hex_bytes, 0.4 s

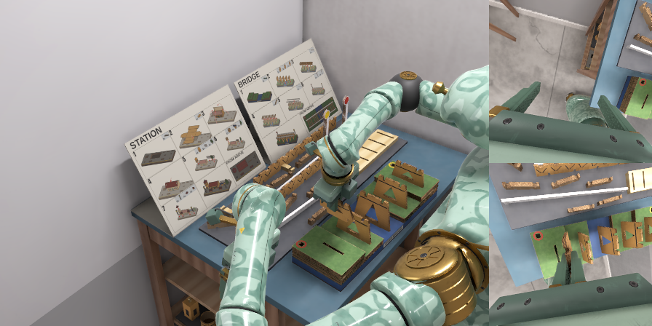R 169 860 1006, 5 95 30, 66 -26 71, 5. L -39 833 762, -15 98 13, 66 0 75, 110. Base. Camera 1037, -3 59 81, 100 5 0

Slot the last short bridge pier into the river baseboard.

70E620A047B58067FDFF9800800800800800800000800800800
